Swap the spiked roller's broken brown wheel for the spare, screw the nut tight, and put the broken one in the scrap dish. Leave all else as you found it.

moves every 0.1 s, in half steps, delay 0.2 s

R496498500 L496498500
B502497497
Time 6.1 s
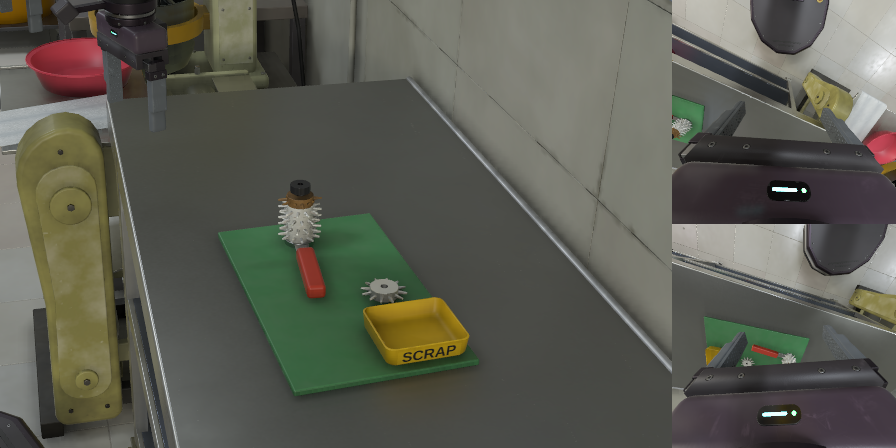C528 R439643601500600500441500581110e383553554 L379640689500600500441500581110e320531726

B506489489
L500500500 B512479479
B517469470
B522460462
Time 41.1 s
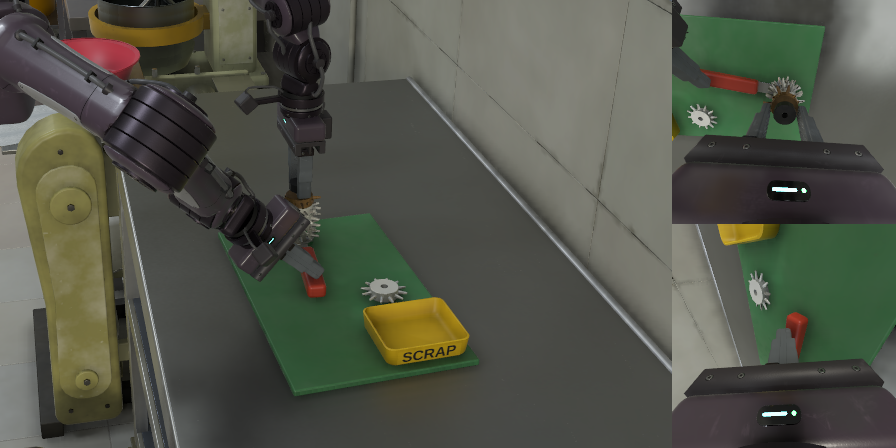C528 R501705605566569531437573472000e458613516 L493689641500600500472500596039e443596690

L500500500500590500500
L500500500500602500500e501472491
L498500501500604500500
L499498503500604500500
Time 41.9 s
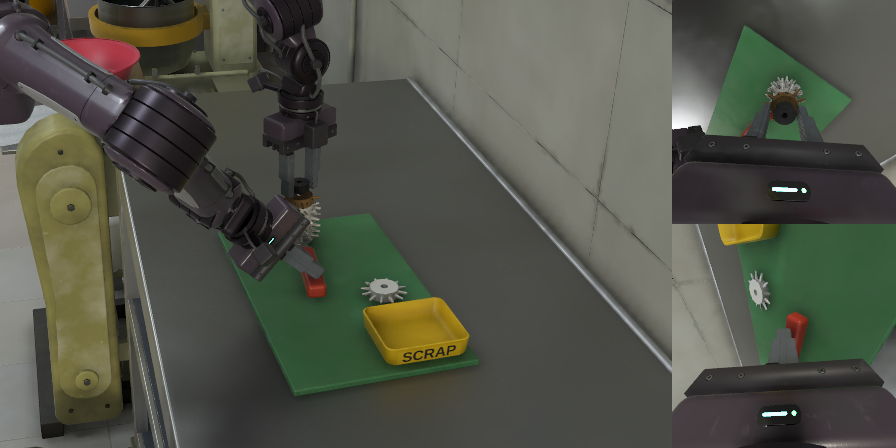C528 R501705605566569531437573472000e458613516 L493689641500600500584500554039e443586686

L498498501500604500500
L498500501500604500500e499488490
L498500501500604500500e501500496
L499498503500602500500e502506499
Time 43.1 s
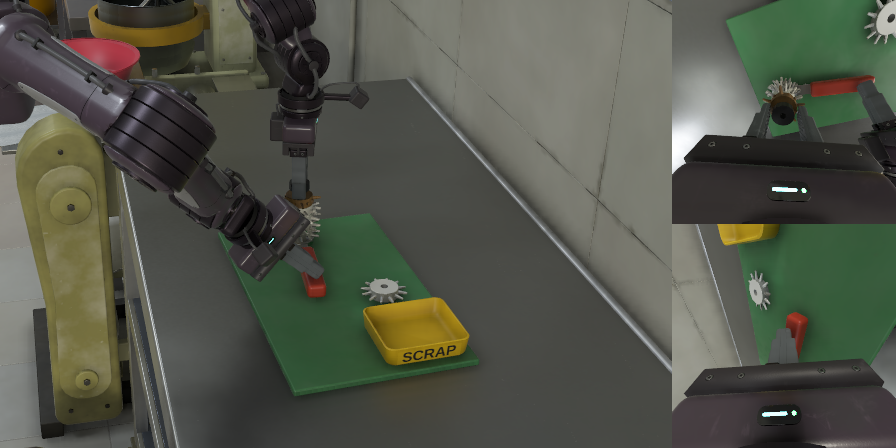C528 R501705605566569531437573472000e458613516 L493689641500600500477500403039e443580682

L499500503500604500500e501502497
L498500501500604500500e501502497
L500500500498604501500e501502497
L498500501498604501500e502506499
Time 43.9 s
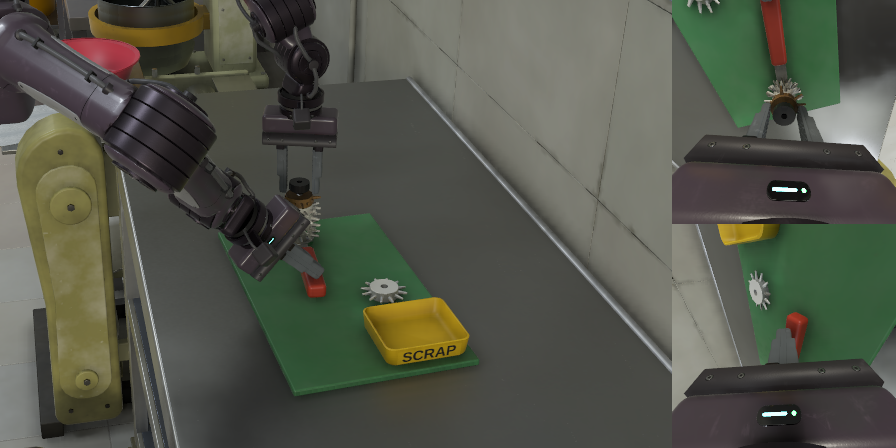C528 R501705605566569531437573472000e458613516 L493689641500600500403500525039e443580682

L500498500500514500500
hold
L499500503500500500461
hold
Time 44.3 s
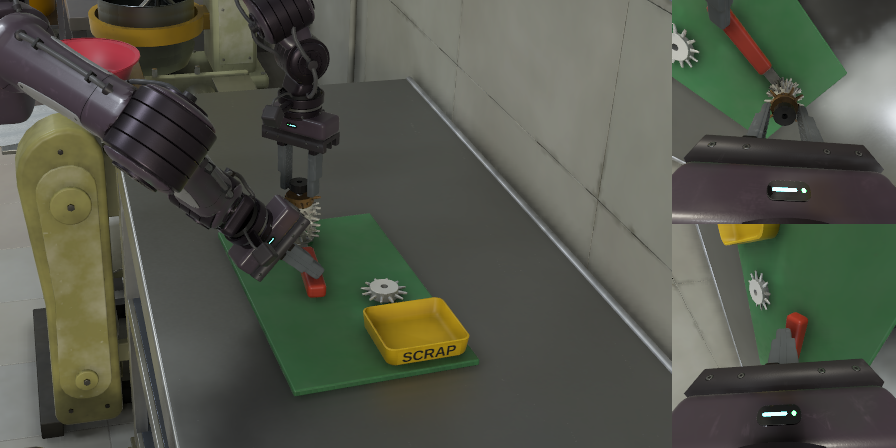C528 R501705605566569531437573472000e458613516 L493689641500600500415500553039e443578681

hold
hold
hold
hold
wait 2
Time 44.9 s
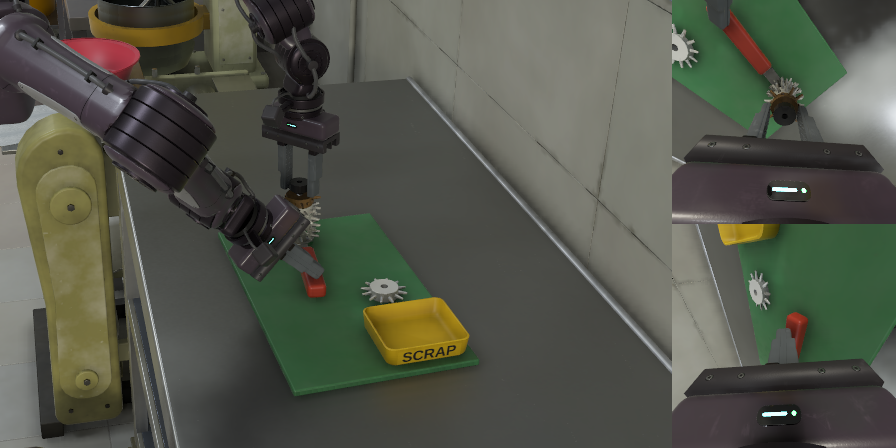C528 R501705605566569531437573472000e458613516 L493689641500600500415500553031e443578681

L498498501500482500500
L500498500500442500500
L500498500500410500500
L498498501500398500500
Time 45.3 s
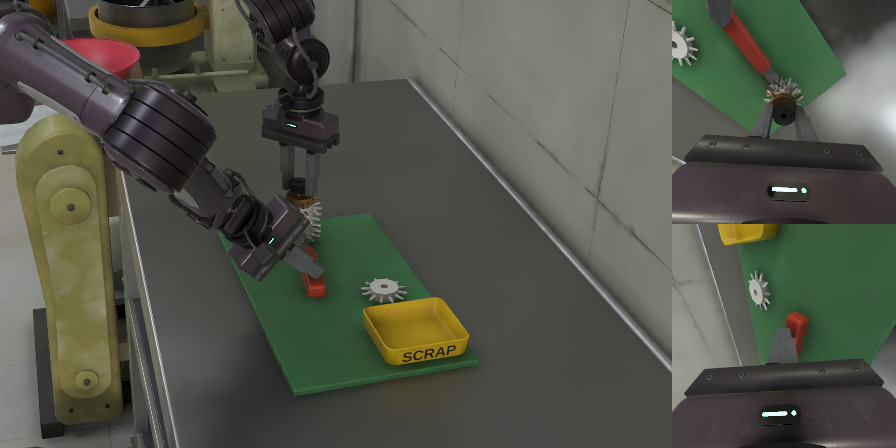C528 R501705605566569531437573472000e458613516 L493689641500600500410500543030e443580682

L498498501500396500500
L498498501500398500500
L498498501500396500500
L498498501500396500500
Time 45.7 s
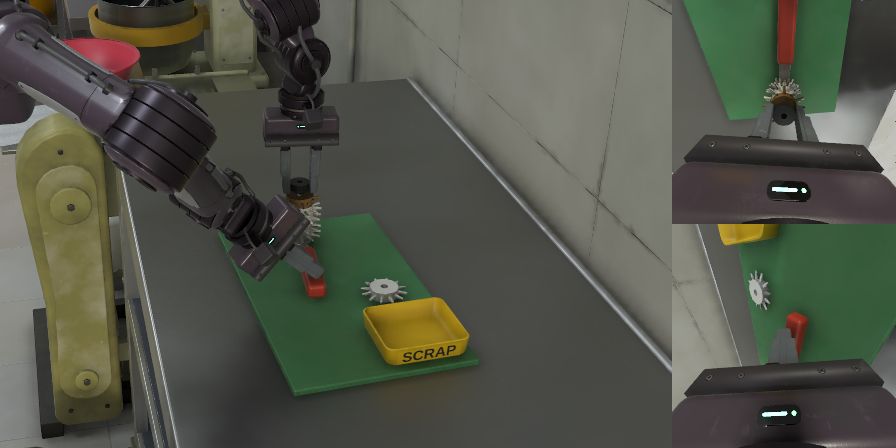C528 R501705605566569531437573472000e458613516 L493689641500600500405500468030e443587686

L498498501500396500500
L498498501500398500500
L498498501500398500500e501512502
L497498499500396500500e501498497
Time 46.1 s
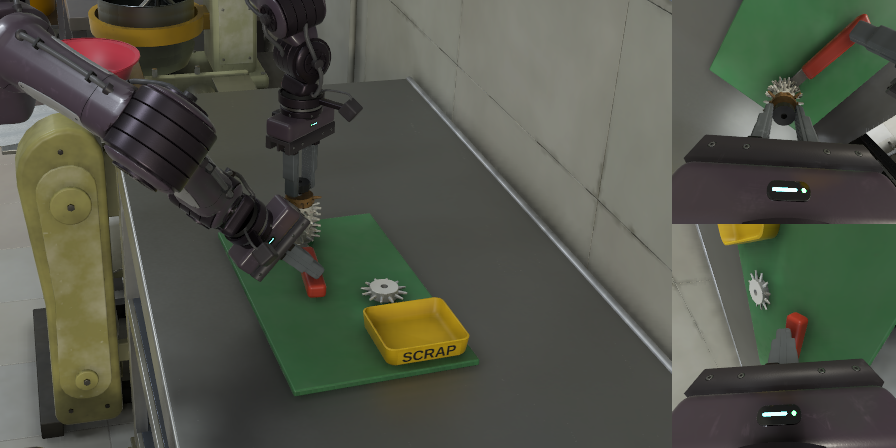C528 R501705605566569531437573472000e458613516 L493689641500600500457500410030e443593689

L497498499500396500500e501500497
L497498499500396500500e501498497
L497498499500396500500e501500497
L497498499500396500500e501502497
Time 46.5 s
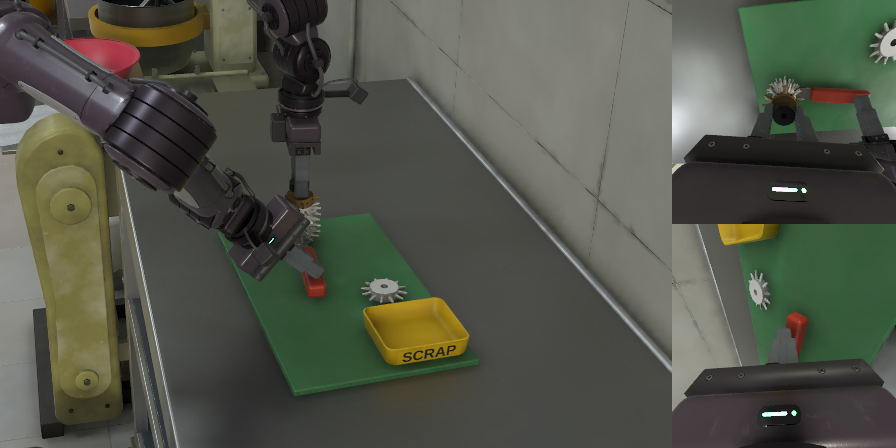C528 R501705605566569531437573471000e458613516 L493689641500600500543500410030e443593689

L499498498500396500500e502500493
L499498498500396500500e501502497
L499498498500398500500e501502497
L499498498500398500500e501502497
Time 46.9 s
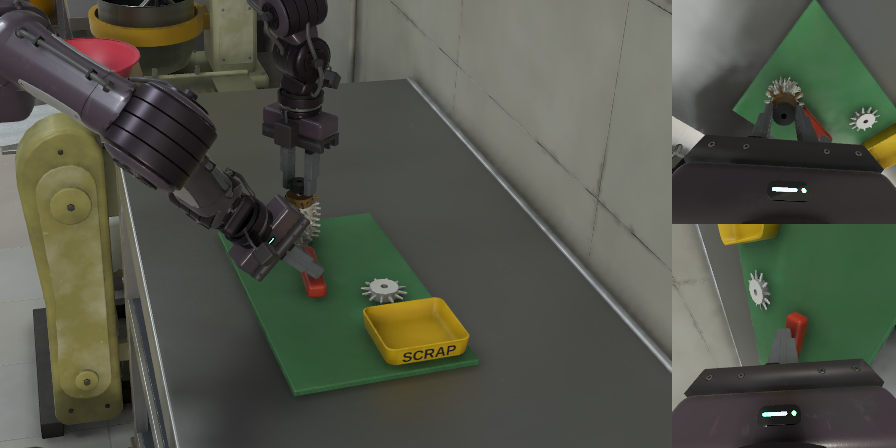C528 R501705605566569531438573471000e458613516 L493689641500600500591500458030e443593689

L499498498500396500500e501498497
L499498498500396500500e502496493
L499498498500396500500e501500497
L499498498500396500500e501504497
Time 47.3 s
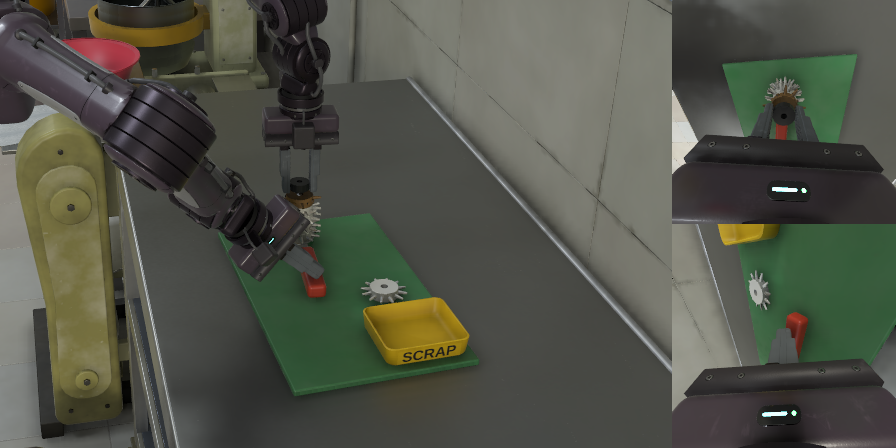C528 R501705605566569531437573472000e458613516 L493689641500600500590500544030e443593689

L499498498500396500500e501502497
L499498498500396500500e501500497
L499498498500398500500
L499498498500396500500e501522502
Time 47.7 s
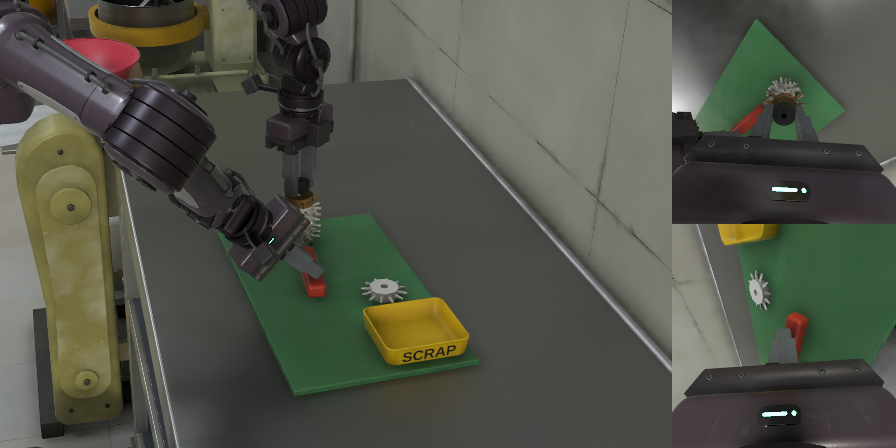C528 R501705605566569531437573472000e458613516 L493689641500600500541500591030e443593689

L500498500499412498500
L500498500500454500500
L500498500500486500500
hold
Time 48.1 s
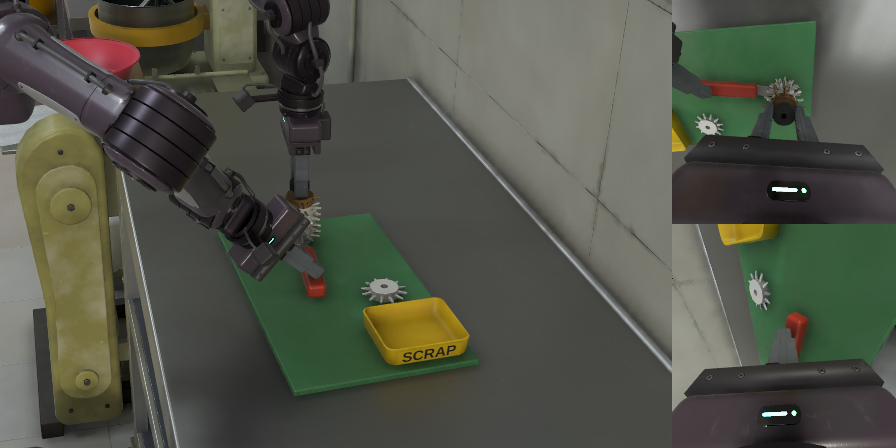C528 R501705605566569531437573472000e458613516 L493689641500600500474500597030e443597690

hold
L500498500500502500510
L500498500500502500509
hold
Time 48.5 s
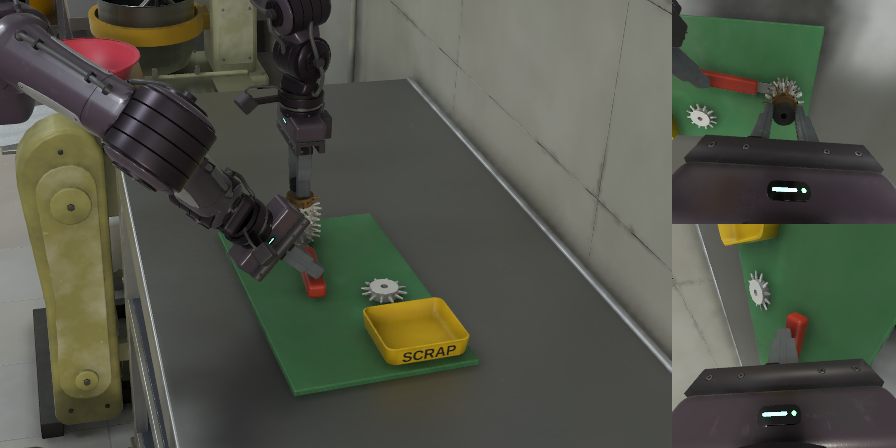C528 R501705605566569531437573472000e458613516 L493689641500600500472500596030e443597690

hold
L498500501500500500500
hold
L496500501500516500500
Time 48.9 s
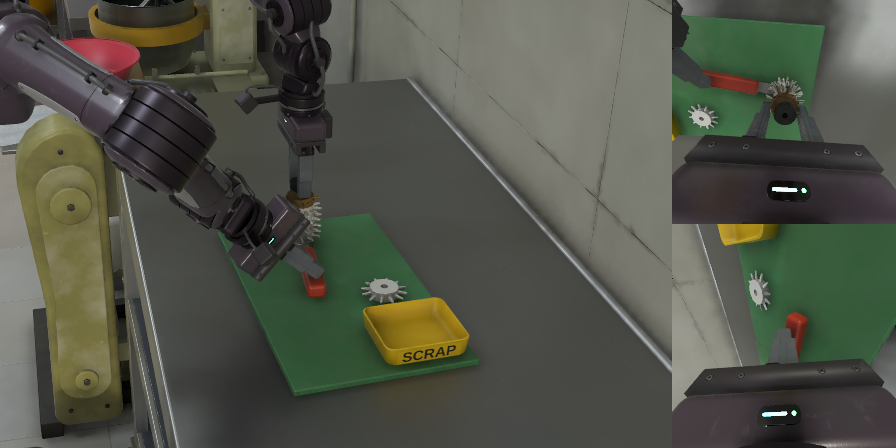C528 R501705605566569531437573472000e458613516 L493689641500600500472500596039e443597690

L496500501500558500500e502482493
L499500503500592500500
L500500500500604500500
L498500501500606500500
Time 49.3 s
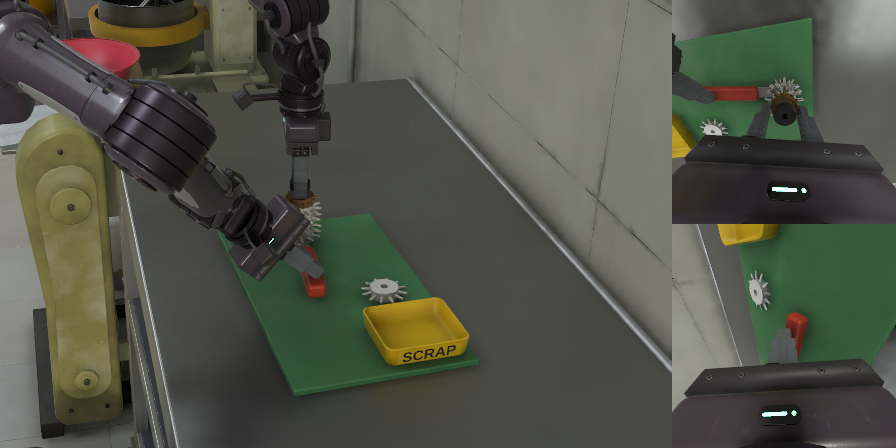C528 R501705605566569531437573472000e459613516 L493689641500600500511500599039e443594689

L499498503500608500500e501470485
L499498503500606500500
L498498501500606500500
L498500501500606500500e500470481
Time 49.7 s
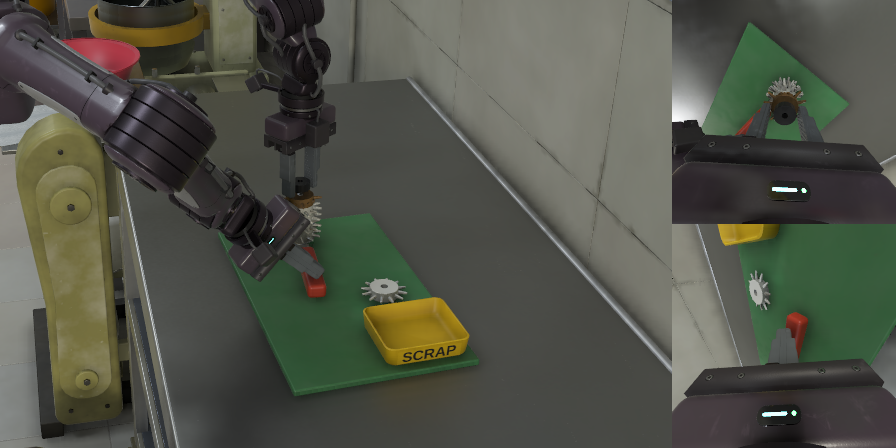C528 R501705605566569531437573472000e458613516 L493689641500600500580500560039e443588687

L499500503500606500500
L499498503500606500500
L501498502500606500500e500486487
L500500500500606500500e501500496
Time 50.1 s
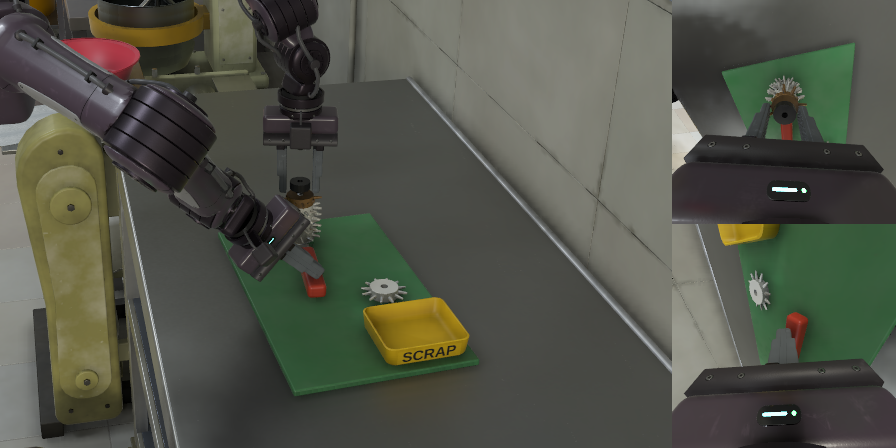C528 R501705605566569531437573472000e458613516 L493689641500600500598500483039e443581683

L498500501500606500500e500502500
L499500503500606500500e499498498
L499498503500606500500e501502497
L498498501500606500500e502506499
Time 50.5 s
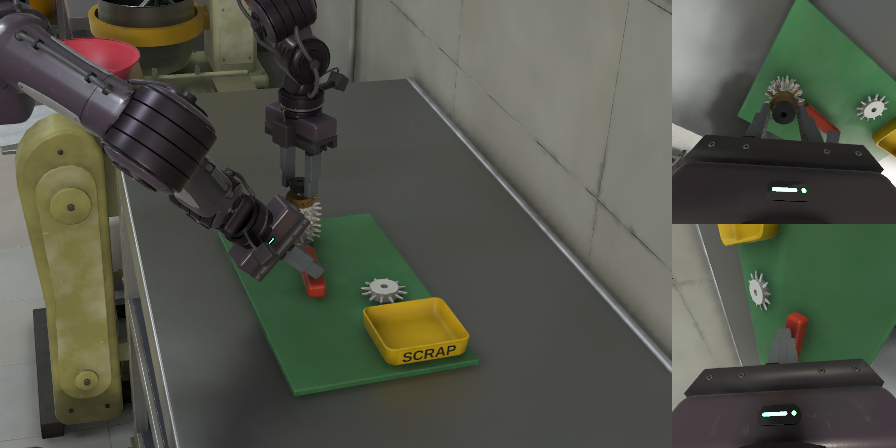C528 R501705605566569531437573472000e458613516 L493689641500600500555500417039e443580682

L498500501500606500500e501502497
L498500501500606500500e501500496
L500500500500606500500e501500496
L501500502500590500500e500502500
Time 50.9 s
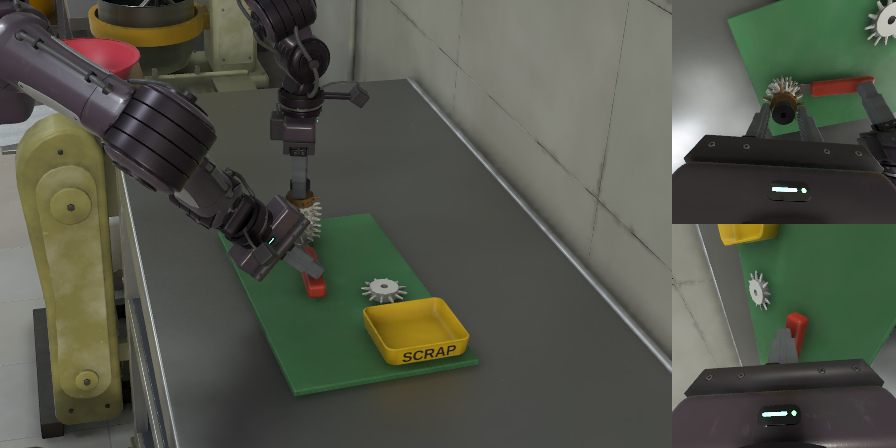C528 R501705605566569531437573472000e458613516 L493689641500600501477501403039e443580682

L499498503498548501500
hold
hold
L498500501500498500461
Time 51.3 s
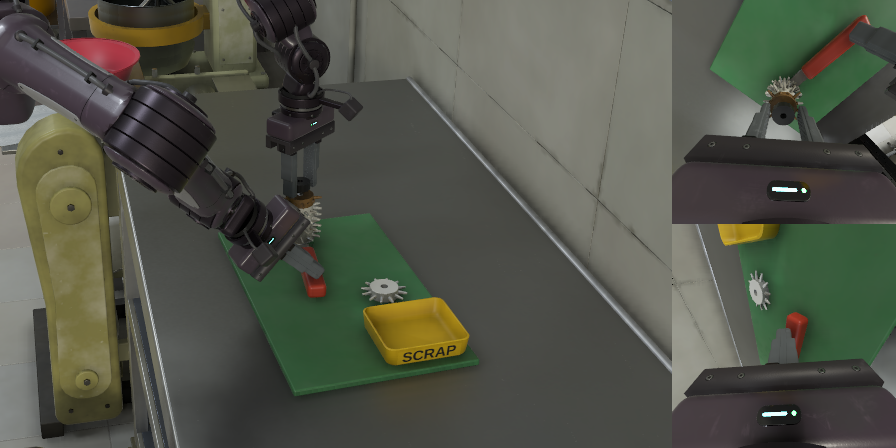C528 R501705605566569531437573472000e458613516 L493689641500600500440500420039e443580683

hold
hold
hold
hold
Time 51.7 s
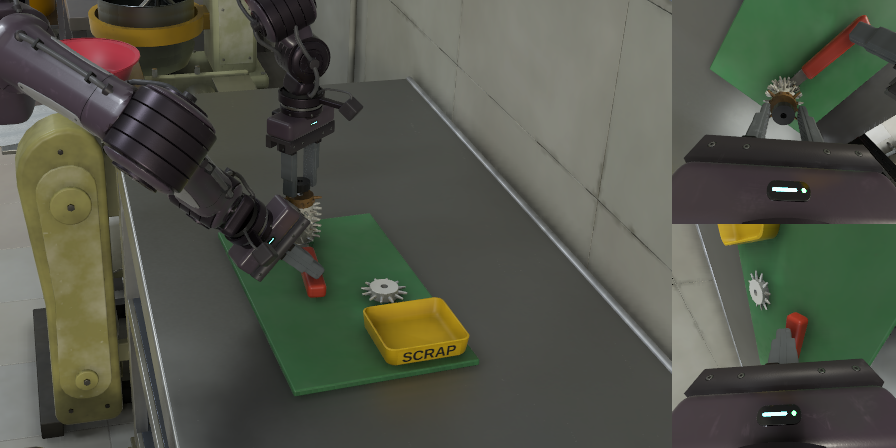C528 R501705605566569531437573472000e458613516 L493689641500600500440500420030e443580683

hold
L498500501500484500500
L498500501500444500500
L498500501500408500500
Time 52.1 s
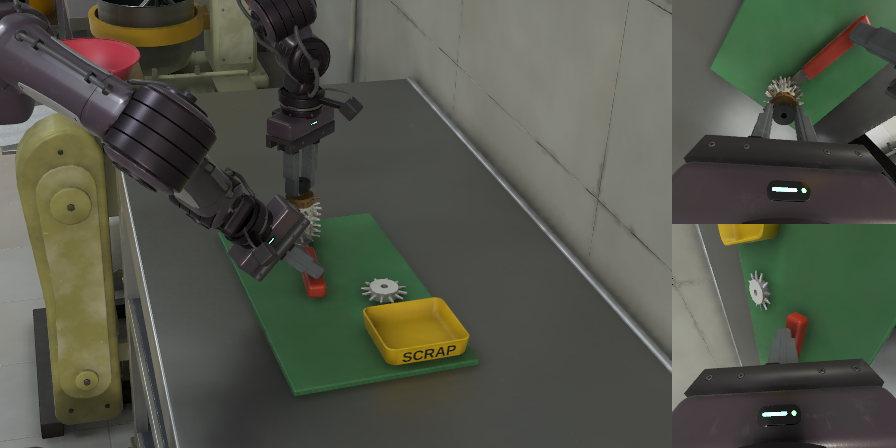C528 R501705605566569531437573472000e458613516 L493689641500600500444500417030e443581683

L498500501500394500500
L498500501500394500500
L497500499500396500500
L497500499500394500500
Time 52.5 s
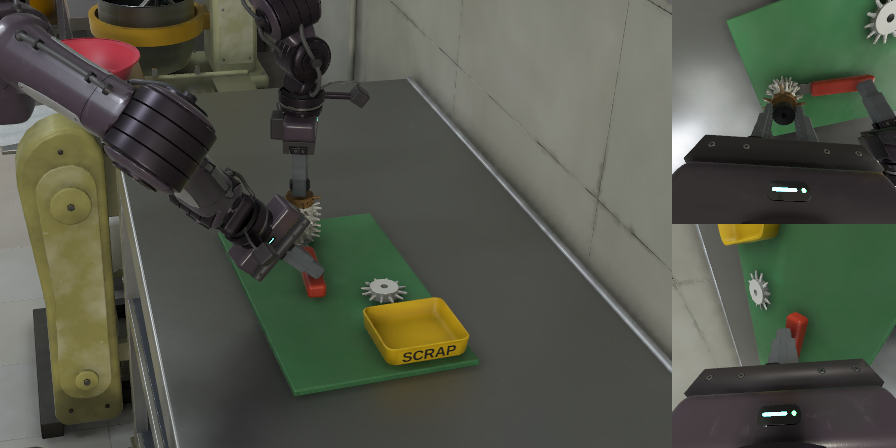C528 R501705605566569531437573472000e458613516 L493689641500600500515500401030e443587687

L499500498500394500500e501524504
L499500498500394500500
L499500498500394500500e501510497
L499500498500394500500e502498493
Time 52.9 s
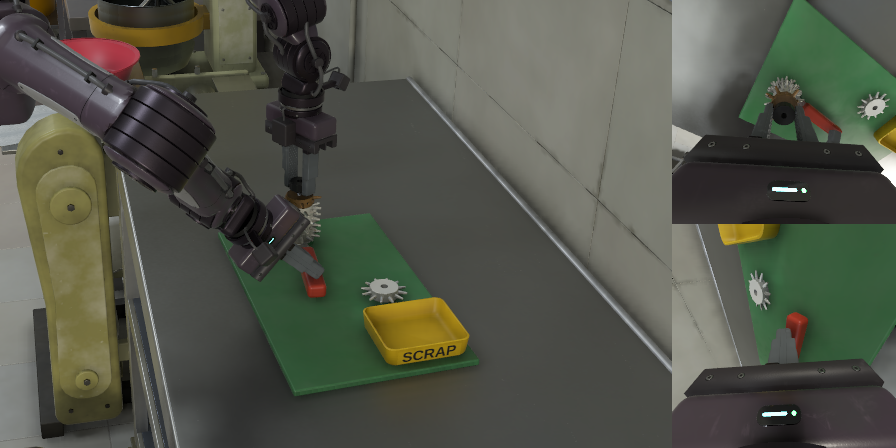C528 R501705605566569531438573472000e458613516 L493689641500600500582500443030e443593689

L499500498500394500500e501502497
L499500498500394500500e501502497
L499500498500394500500e501502497
L499500498500394500500e501500497
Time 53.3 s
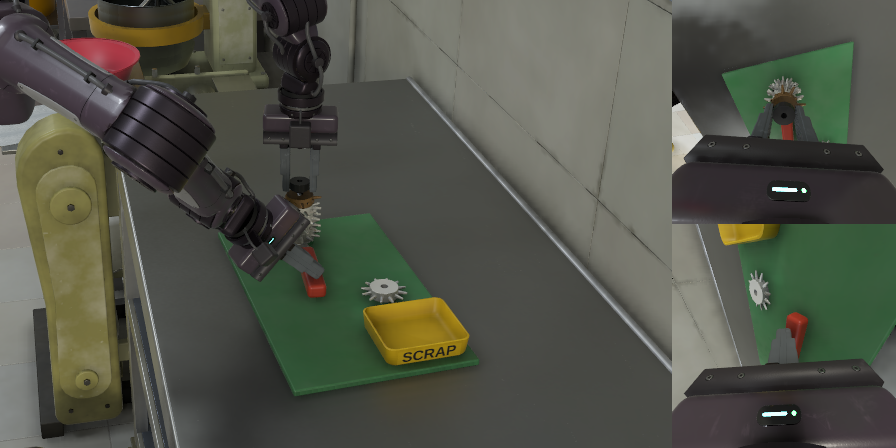C528 R501705605566569531438573472000e458613516 L493689641500600500598500520030e443593689

L499500498500396500500e501500497
L499500498500396500500e501504497
L500500500500394500500e501502497
L500500500500410500500
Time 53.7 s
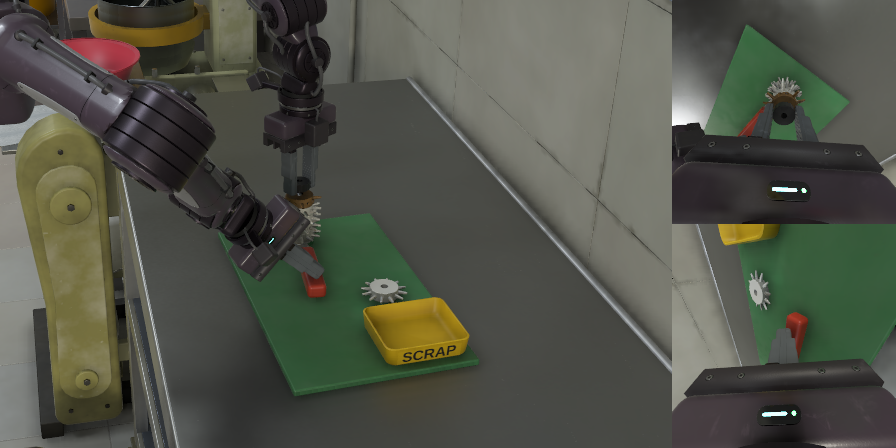C528 R501705605566569531438573472000e458613516 L493689641500600500553500585030e443593689

L500498500500452500500
L500496500
hold
L500496500
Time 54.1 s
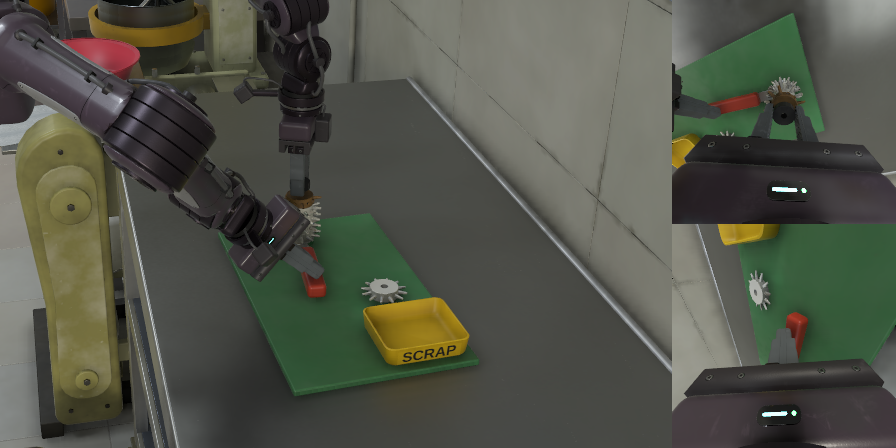C528 R501705605566569531437573472000e458613516 L493688641500600500515500599030e443594689

hold
hold
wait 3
L494486500e499490503
L485476501e495476510
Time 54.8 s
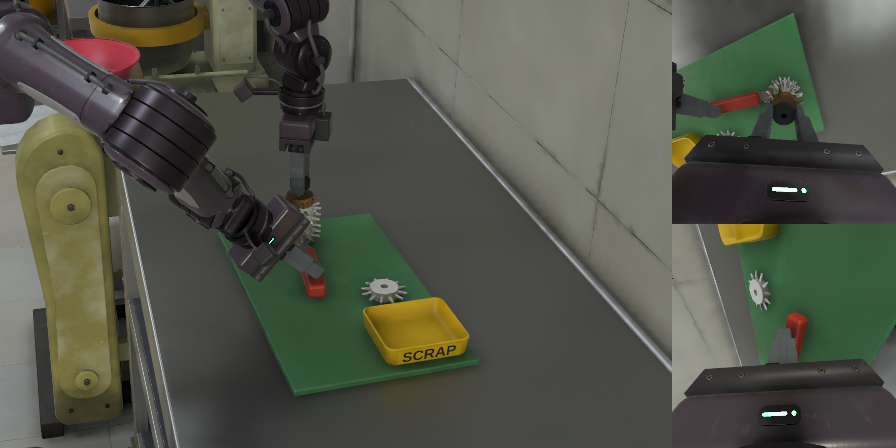C528 R501705605566569531437573472000e458613516 L493688641500600500515500599030e443594689

L465480502500506500500e490468520
R495510498 L440492504500512500500e486474533
R495492498 L417496506498514501500e481480543
R496470499499500504510 L400496506498516501500
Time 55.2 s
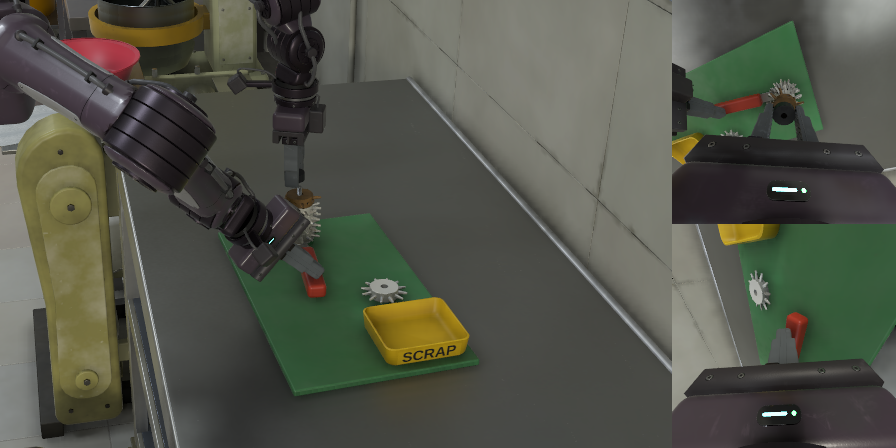C528 R501705605566569531437573472000e458613516 L488684641500600500518500598030e441588694

R496452508504508511508 L392494507500518500500
R491452516505514520512 L392494507501520502500
R490456520507520525500 L396496505501518502500
R494462524506522530518 L406498506500516500500e485494522
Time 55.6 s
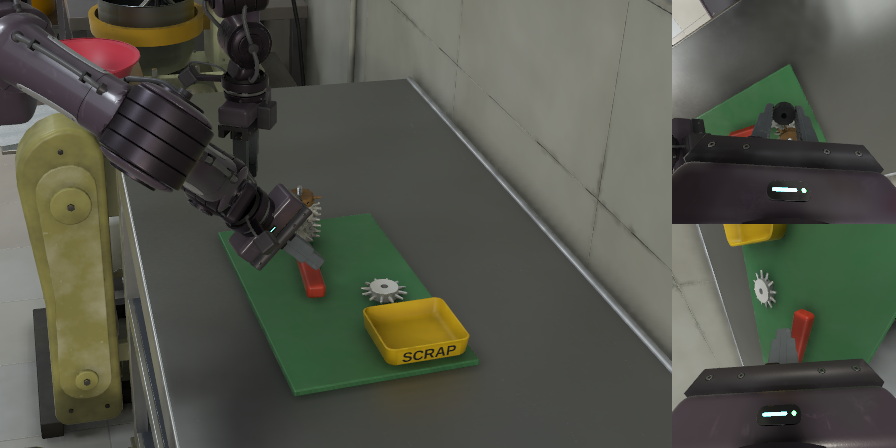C528 R500698606562572530432569475000e457611514 L467684642501600500531500595030e436586705

R495466523506524530500 L427498505500514500500
R495468521506526528516 L448498504499510503500
R491472522503526527500 L467498501501506502500
R490476527501526527506 L481498500
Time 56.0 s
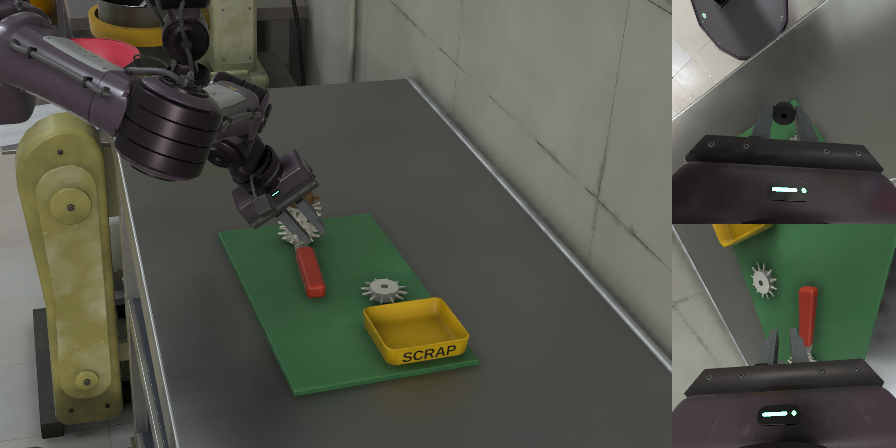C528 R499690611550583524416554491024e462610521 L448683643500600500542500591030e433585709

R492480531501526527500
R491482533501526527506e528486562
R488484538501526525500e528474566 L498500501
R488488543500528523507e526464573
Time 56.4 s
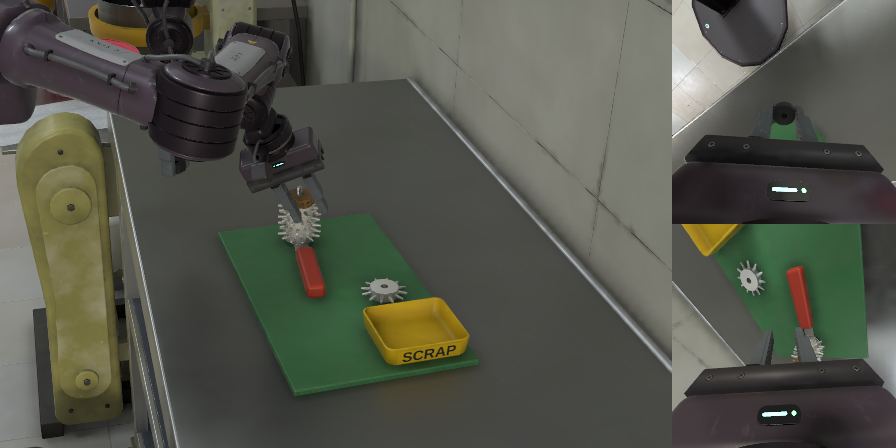C528 R498685617537591517407535510036e469609533 L445683643500600500543500590030e433585709

R488492545498528524500e523456577
R489492546498528524506e517454579
R490494548495528523500e513462584
R490498550495528521506e505468585
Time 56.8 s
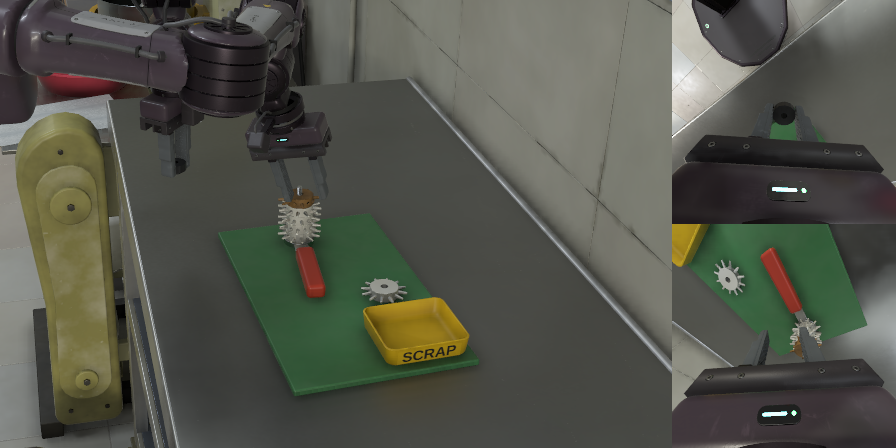C528 R496683626522597511406518530049e474599549 L445683643500600500543500590030e433585709

R489500546495528521500e500476578
R489500542494526519500e495484576
R492498531495520515500e494488560
R493498522497514510503e494494543
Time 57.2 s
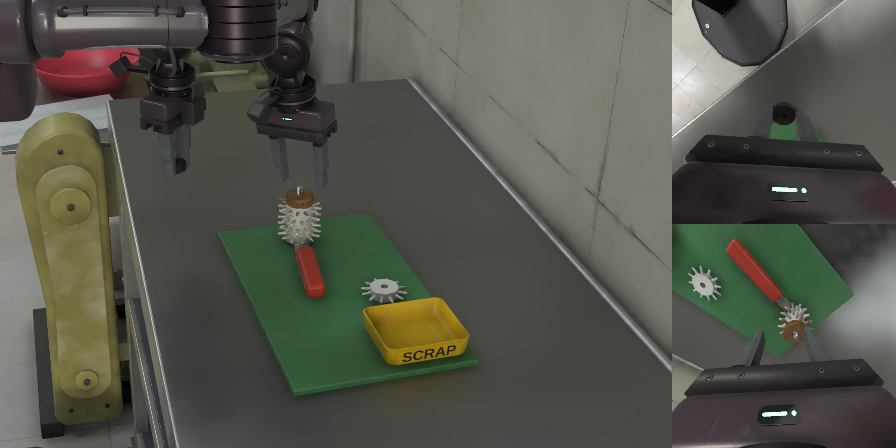C528 R494683637507600503413504549056e474594567 L445683644500600500543500590030e433585709

R496498512498508505500e494494532
R496498506499504503500e496492518
hold
R497500499
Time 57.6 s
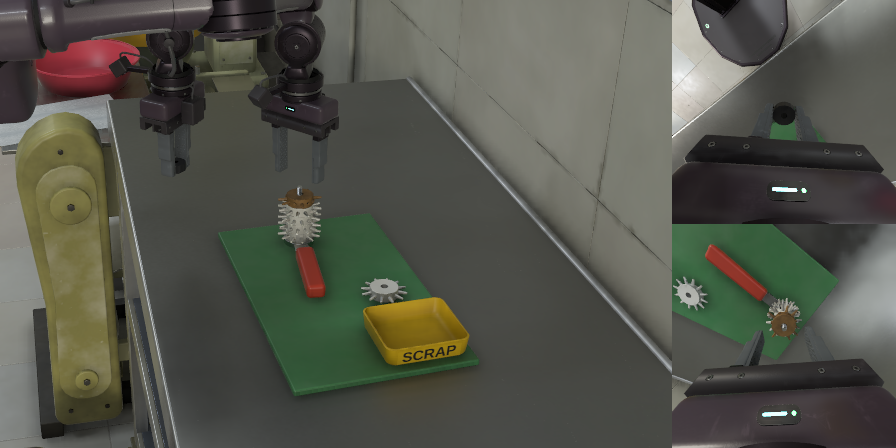C528 R493683641500600500418500558059e473591574 L445683644500600500543500590030e433585709

hold
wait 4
R497500497
L497498497
R499498496
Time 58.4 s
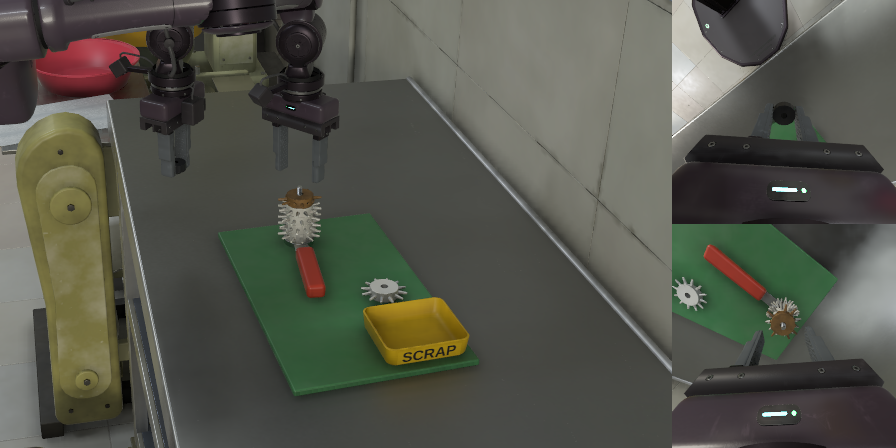C528 R493683641500600500418500558059e473592573 L445683644500600500543500590030e433585709

hold
hold
R499520498e499504509
R502542499e498506513
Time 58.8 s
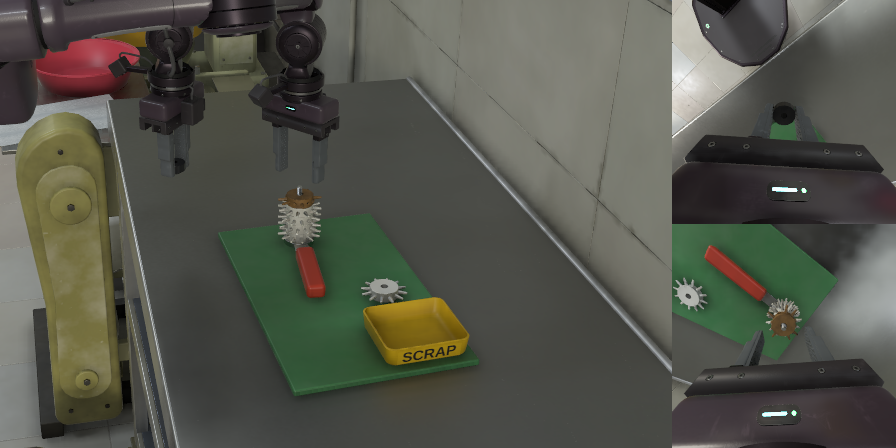C528 R493683641500600500418500558059e473591573 L445683643500600500543500590030e433585709

R500546500e498514513
R499540498e500520511
R499526498
R497512499
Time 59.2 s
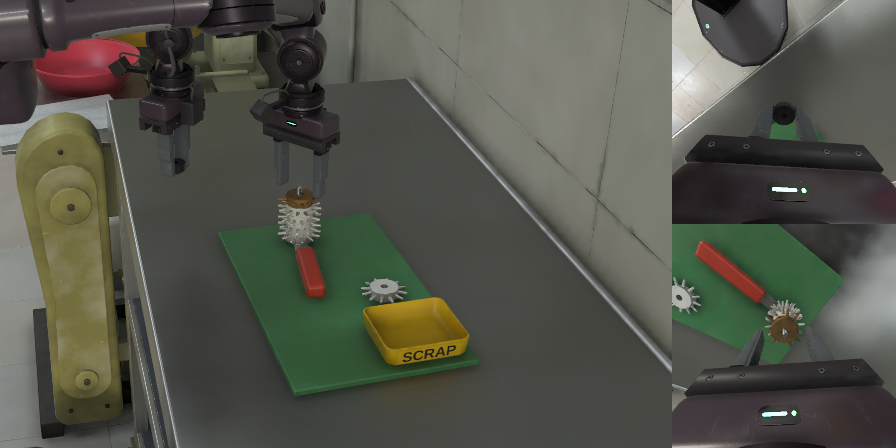C528 R494691641500600500418500558059e472594575 L445683643500600500543500590030e433585709

R497506499 L497500499
hold
R497498499
R497498499500500500460
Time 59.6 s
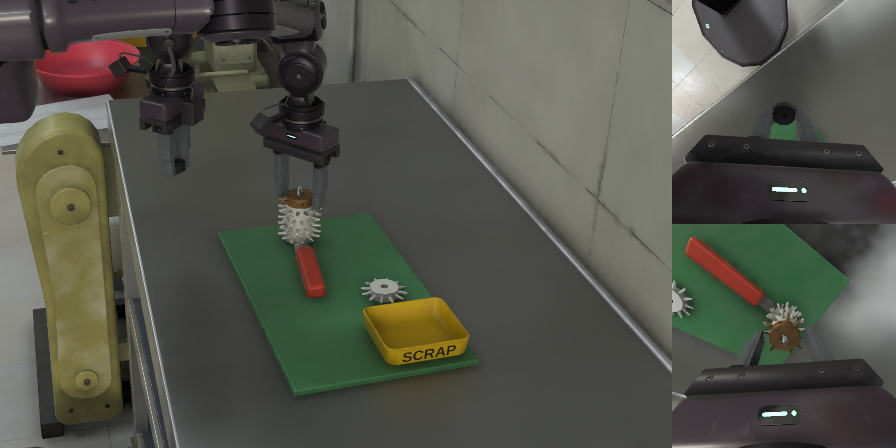C528 R494694641500600500418500558059e472595576 L445683643500600500543500590030e433585709

R497498499500500500460
R497498499500500500460
hold
R499498498500500500460
R499498498500500500490
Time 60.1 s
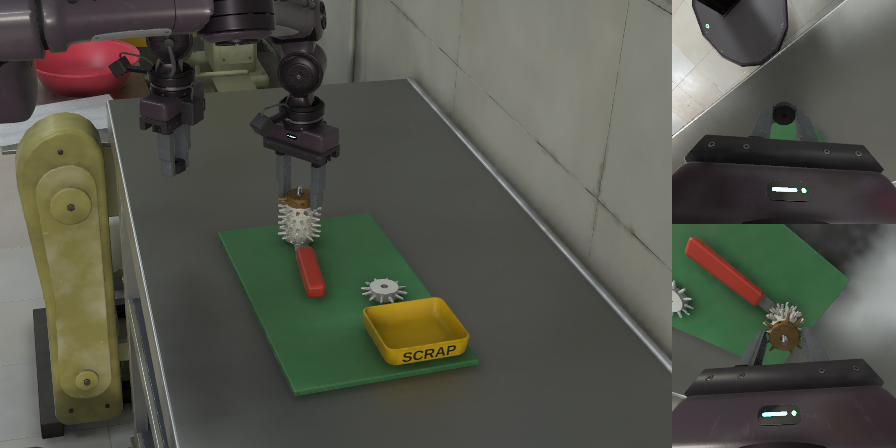C528 R494694641500600500418500558046e472595576 L445683643500600500543500590030e433585709

R499498498500500500490
R497500499500500500490
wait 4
R497478499
R497458497
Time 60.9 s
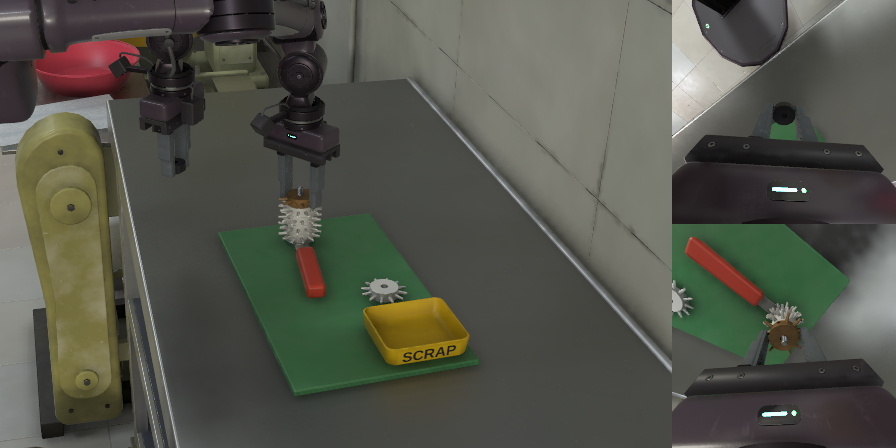C528 R494694641500600500418500558045e472595576 L445683643500600500543500590030e433585709

R498454494502498499500
R500464489500496500500
R502480470500488500500
R506492451500478500500
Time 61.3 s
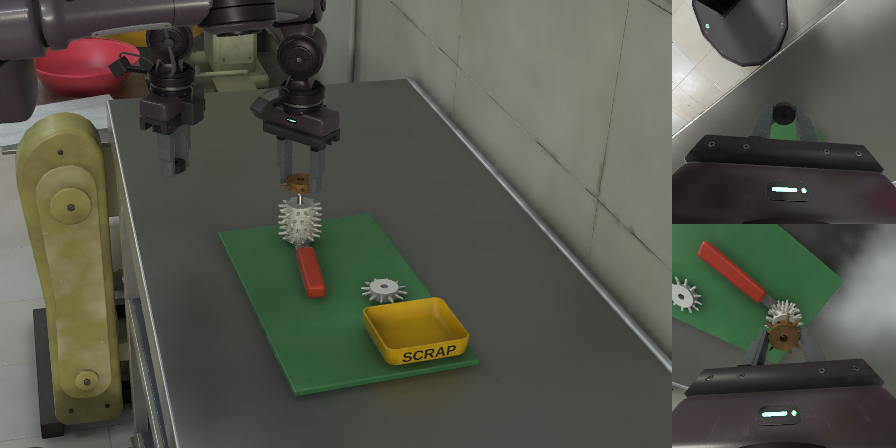C528 R494686640500600500417500557045e473591573 L445683643500600500543500590030e433585709

R510500433500472500500e504484446
R510502422500468500500e502484440
R511500418500466500500e499486439
R510500416500464500500e496486436
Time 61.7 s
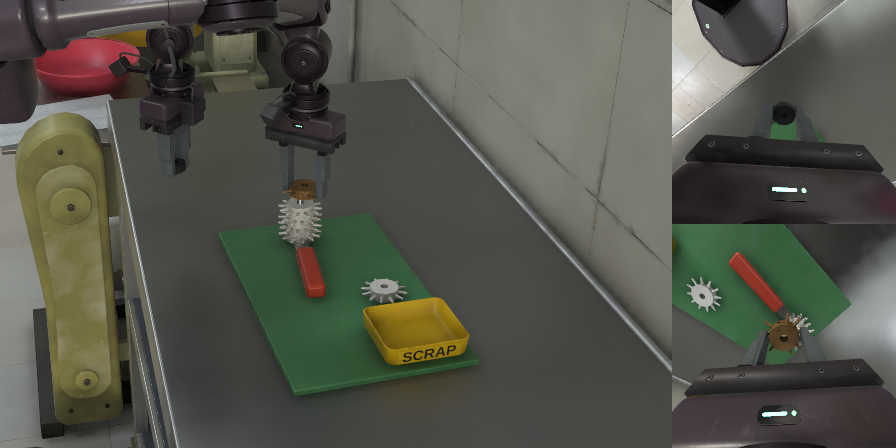C528 R496685627500600501408500539045e474587561 L445683643500600500543500590030e433585709

R510502416500464500500e493488439
R510504416500466500500e490488442
R511510418498466501500
R510516422500466500500
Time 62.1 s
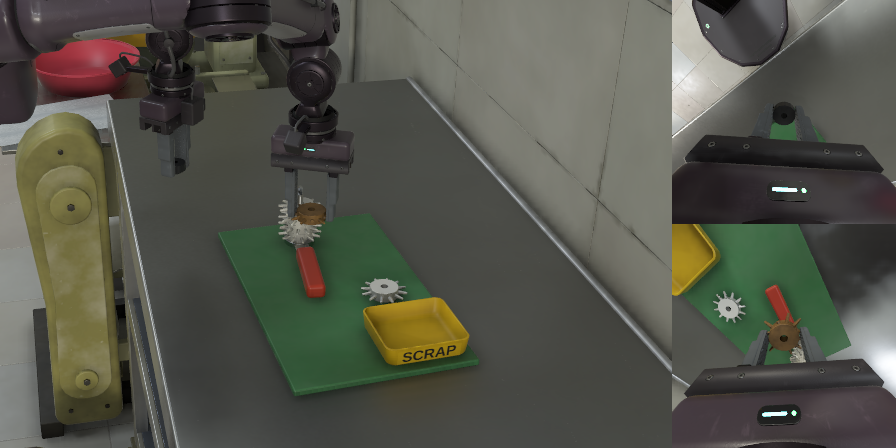C528 R499686608500600501401500512045e472584546 L445683643500600500543500590030e433585709

R509526431500466500500
R506534440499466498500
R506542451499464498500e496524478
R505550460500464500500e499540479
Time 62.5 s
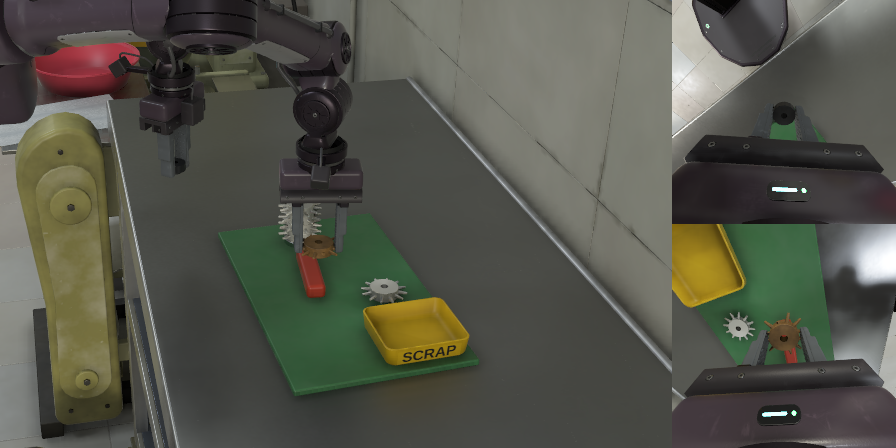C528 R501693591500600500402500482045e469585536 L445683643500600500543500590030e433585709

R504558464500466500500e500548483
R503560467499470498500e500540489
R501552478499482498500
R499538492
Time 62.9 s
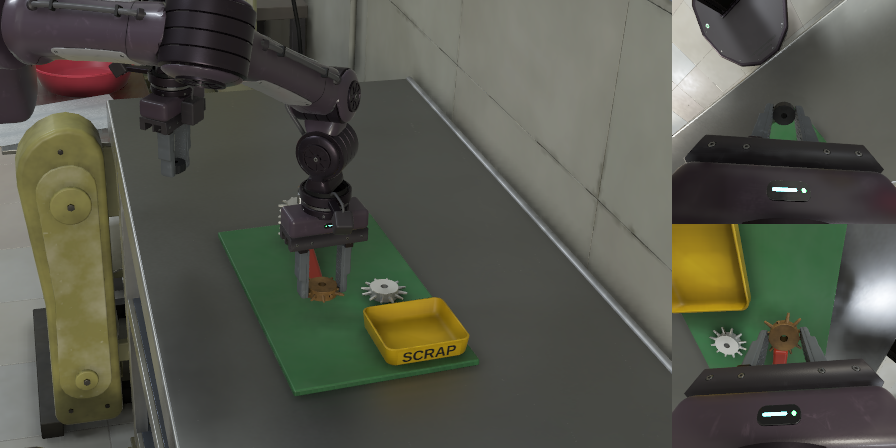C528 R503705584499600500408500461045e469593532 L445683643500600500543500590030e433585709

R497522499
R498512501
hold
hold
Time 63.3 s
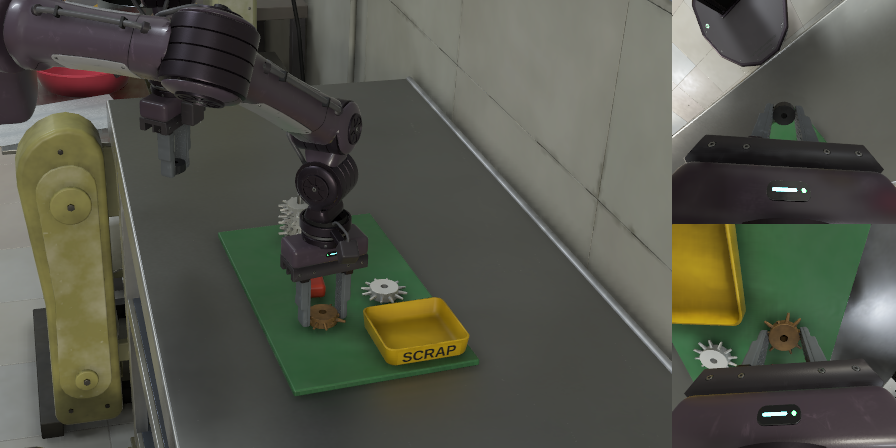C528 R503711583500600500409500458045e469597533 L445683643500600500543500590030e433585709

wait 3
R497498503
hold
R496498501500498500500
hold
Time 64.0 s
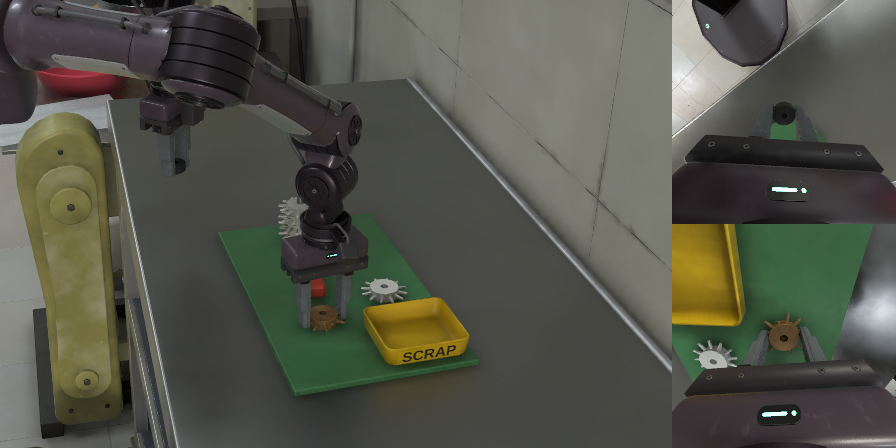C528 R503711583500600500409500458045e469597533 L445683643500600500543500590030e433585709

hold
R498500501500500500511
hold
hold
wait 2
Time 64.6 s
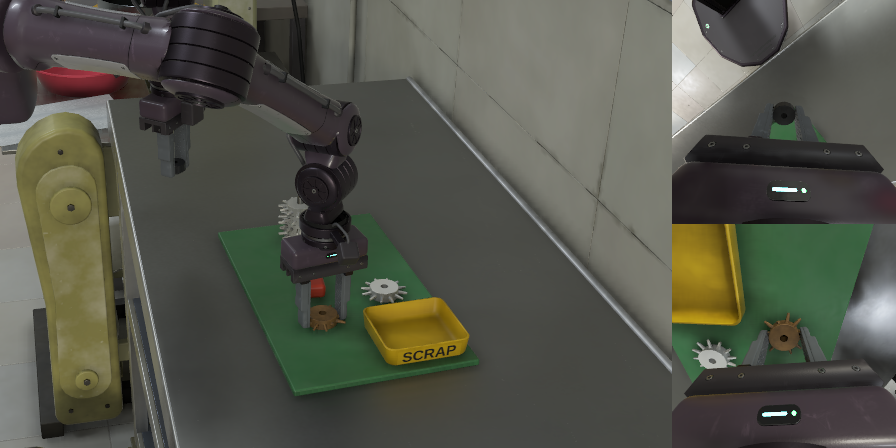C528 R503711583500600500409500458046e469597533 L445683643500600500543500590030e433585709

hold
R498494501
R498480501
R499468503
